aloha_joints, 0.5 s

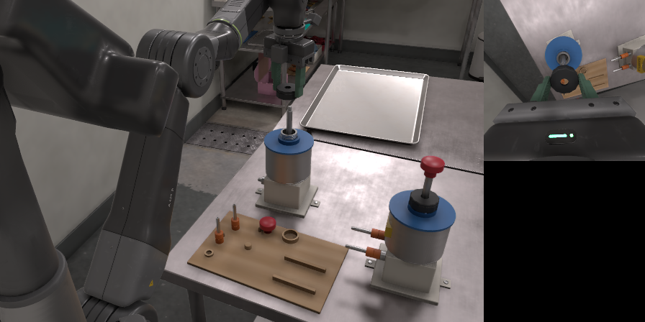R joints 42 47 30 0 104 -163, 494 -480 340, 0 0 -100, -86 -51 0, 54. Torso joints 467. Base. Camera -424 -85 791, 80 -24 -55, -31 -95 -4
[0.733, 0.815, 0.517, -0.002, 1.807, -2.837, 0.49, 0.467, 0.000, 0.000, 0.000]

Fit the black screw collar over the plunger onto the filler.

[0.737, 0.850, 0.514, 0.002, 1.773, -2.916, 0.41, 0.467, 0.000, 0.000, 0.000]
